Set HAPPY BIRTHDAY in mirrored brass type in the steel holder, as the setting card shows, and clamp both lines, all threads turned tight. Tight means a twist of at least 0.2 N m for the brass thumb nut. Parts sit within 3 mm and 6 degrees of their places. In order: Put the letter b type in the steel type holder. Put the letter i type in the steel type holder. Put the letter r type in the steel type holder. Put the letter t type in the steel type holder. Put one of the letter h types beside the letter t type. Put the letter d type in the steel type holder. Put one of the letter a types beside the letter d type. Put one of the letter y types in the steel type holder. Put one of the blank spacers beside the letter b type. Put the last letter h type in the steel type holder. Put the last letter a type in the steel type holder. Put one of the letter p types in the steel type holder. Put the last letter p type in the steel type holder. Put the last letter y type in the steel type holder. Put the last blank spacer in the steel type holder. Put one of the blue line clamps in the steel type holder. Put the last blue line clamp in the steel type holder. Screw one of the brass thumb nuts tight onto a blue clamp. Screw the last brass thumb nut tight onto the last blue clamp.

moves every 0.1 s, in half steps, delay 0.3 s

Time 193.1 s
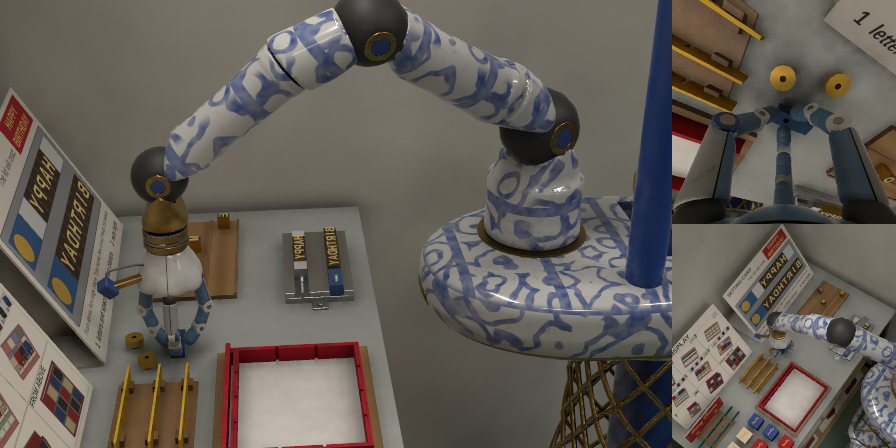C527 R442706563500600500492500600013t500487644i513506645m485507644e510597571

R527456524
R545476540
R560494553
R568500559
R572500561501502498500
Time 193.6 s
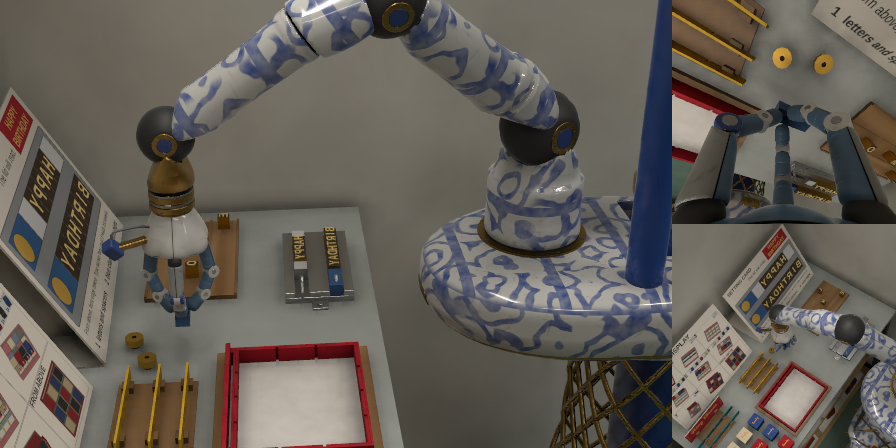C527 R448693568500600500492500600012t500489643i514505645m485506645e517587575

R574502565
R574502565
R570502563500502497500
R567502558
R557502551
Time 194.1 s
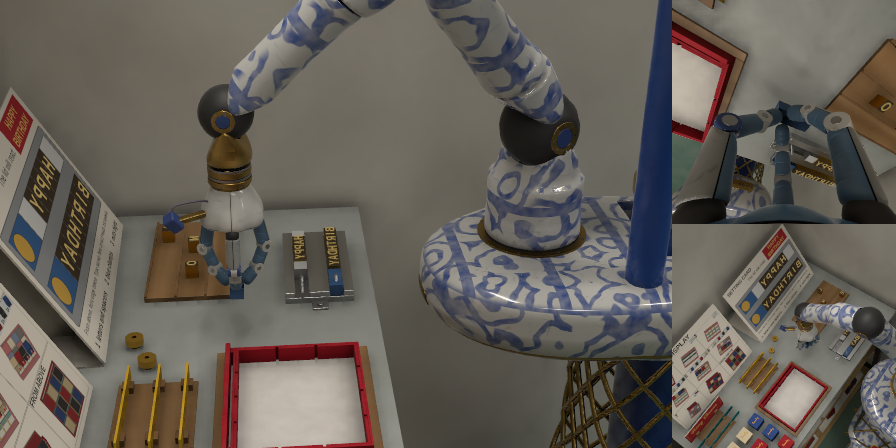C527 R466693584499600500493500600012t500489643i514505645m485506645e528575584

R547502541
R535506530
R522510521
R512510511
R505510504
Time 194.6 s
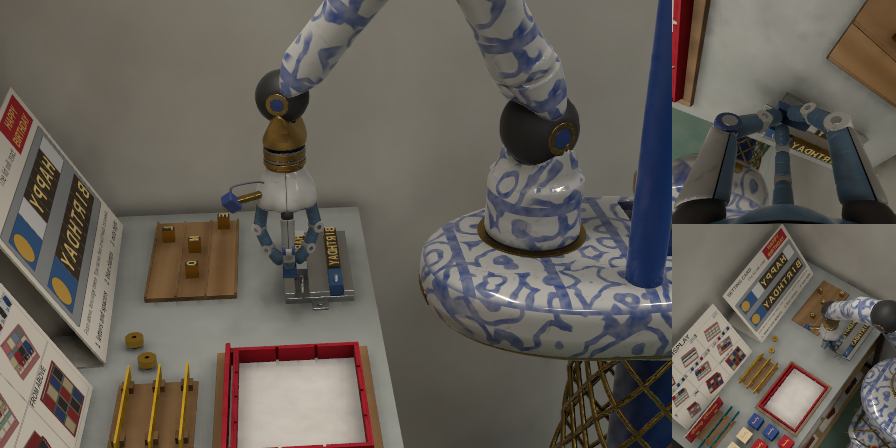C527 R483694598500600500493500600012t500489643i514505645m485506645e536570592

R500506500
hold
R500500500
hold
hold
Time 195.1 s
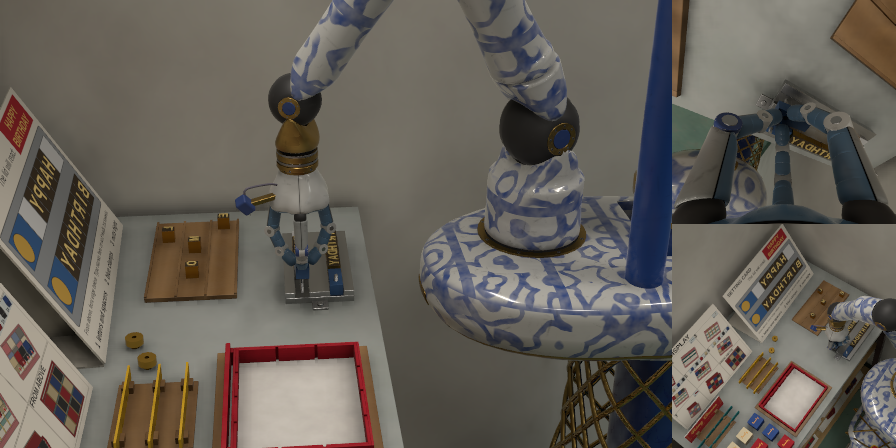C527 R484696600501600500493500600012t500489643i514505645m485506645e535570592

R496498485
R491498469
R485496452
R482496440
R479498430
R480506429499500502500
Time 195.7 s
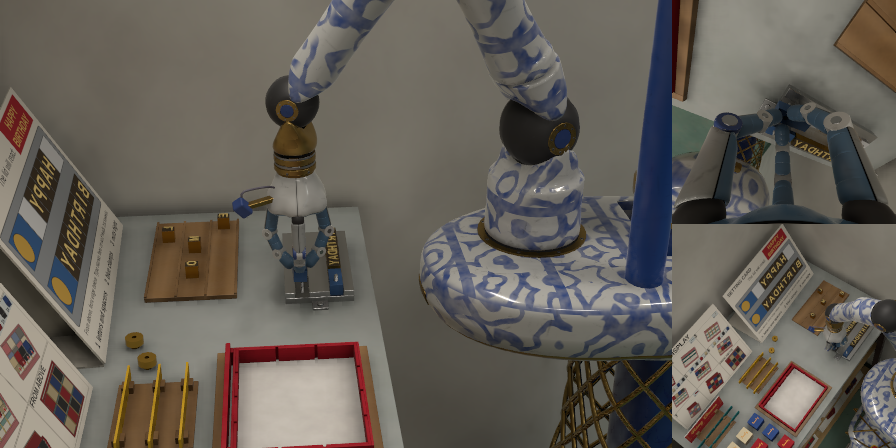C527 R483696595501600500493500600012t500489643i514505645m485506645e534571589

R484522447
R491536471
R495534489
R498526496
R500520500
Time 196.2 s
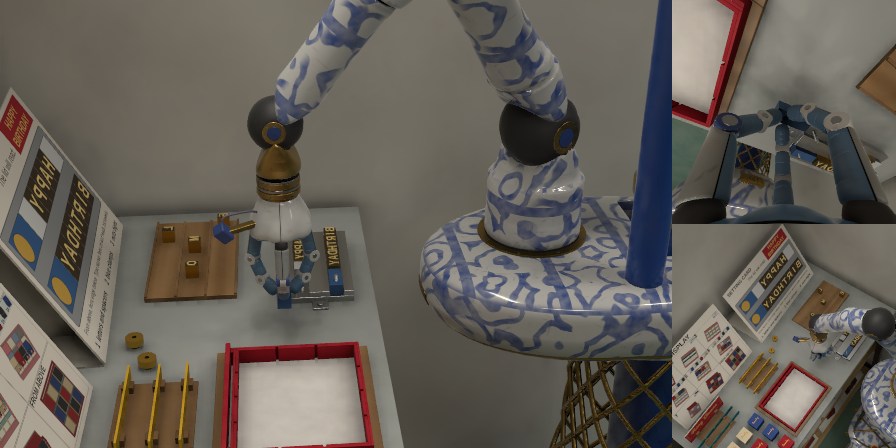C527 R478701578500600500494500600012t500489643i514505645m485506645e530575581

R500516500
R500514500
R500514500t500501500
Rt500498501i496500498m504500498
R502504501t500491503i503505501m498504501
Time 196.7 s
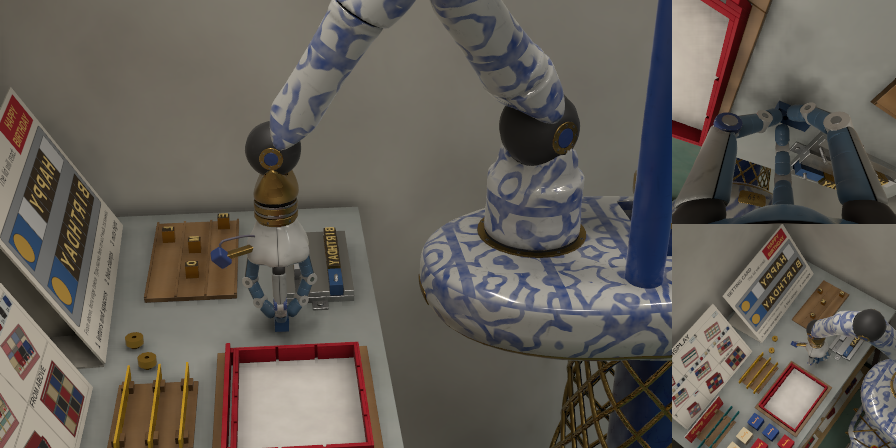C527 R477706577500600500494500600012t500489643i514505645m485506645e526578580

Rt500486503i508508502m493507502
Rt500485504i509508503m492507503
Rt500489503i508506502m493505502
Rt500497501i503502501m497502501
hold
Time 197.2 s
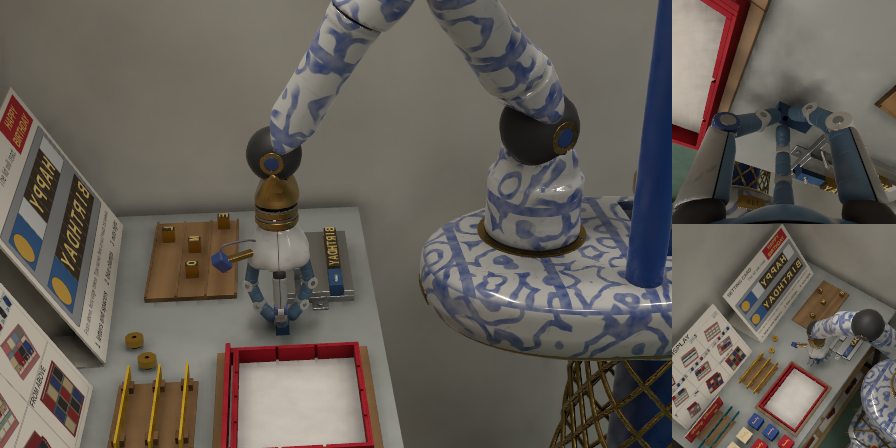C527 R478707577500600500494500600029t500477646i519511646m481511646e526579579

R500498500
R500492500t500501500
R500484500
R497478500
R497476500
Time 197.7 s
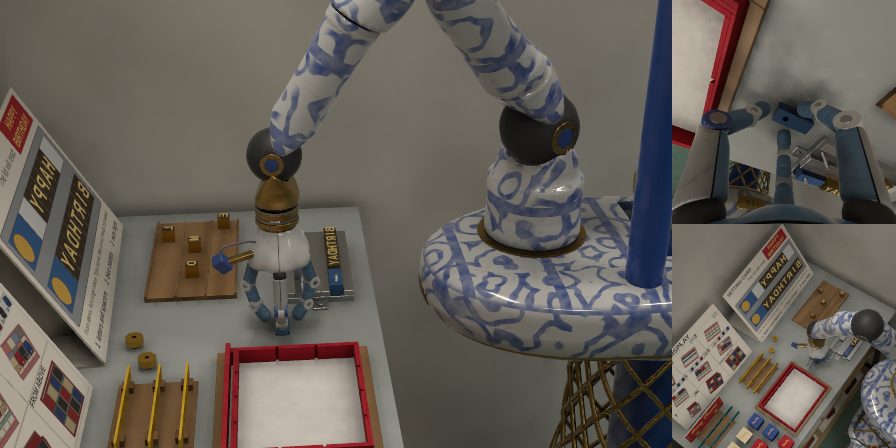C527 R478706577500600500494500600036t500474647i523513647m478513647e526578580

R498482499500502500500
R498490499
R498494499
hold
hold
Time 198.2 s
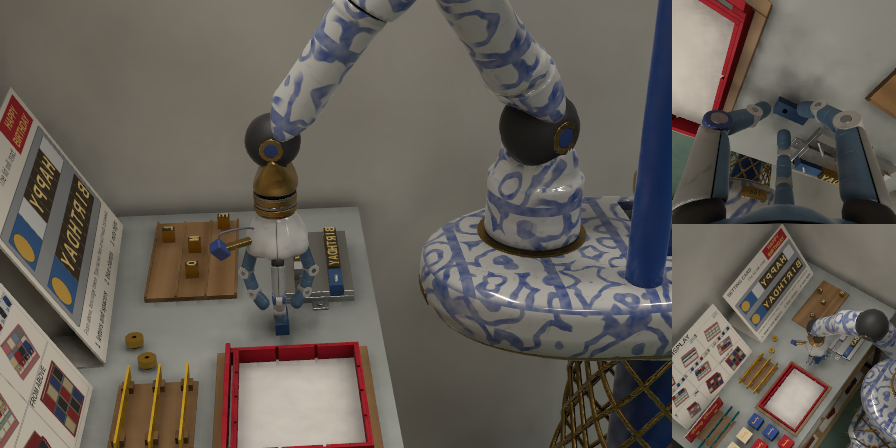C527 R477702577500600500494500600036t500474647i523513647m478513647e529576580

hold
R502510501501496498500
R503518502500490500500
R500520503500492500500
R500518503
R500518500
